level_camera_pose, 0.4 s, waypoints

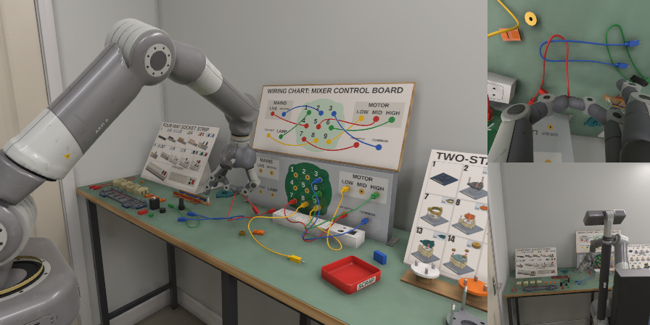R -26 325 1012, -7 98 21, -93 -14 34, 0, tips 0 -11 158, 30 94 176, 0 8 160, -30 94 176. Base. Camera 416, 0 22 98, 100 1 0
R494581503493598521407486534000t500500500i500500500m500500500r500500500 B500500500

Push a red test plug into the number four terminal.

R492582505488598518401486507000t500508495m500487492
